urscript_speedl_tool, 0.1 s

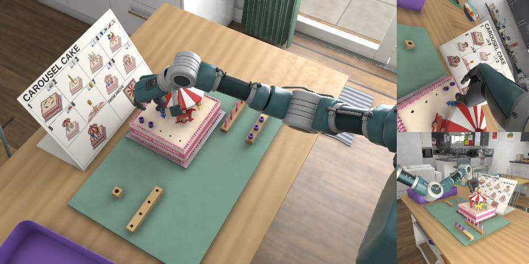R -139 965 748, 0 98 22, -100 -1 3, 15, tips 15 26 124, 15 68 125, 6 45 72, -10 40 66, -21 40 59. Base. Camera 1143, 0 82 57, 100 0 0

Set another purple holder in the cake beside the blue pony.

speedl(in_tool([-0.055, -0.156, -0.089, 0.06, 0.04, 0.14]), a=5)
rq_move(216)
set_thumb([0.000, 0.000, 0.000])
set_index([0.000, 0.000, 0.000])
set_middle([0.000, 0.000, 0.000])
set_ring([0.000, 0.000, 0.000])
set_little([0.000, 0.000, 0.000])
set_base([0.000, 0.000, 0.00])
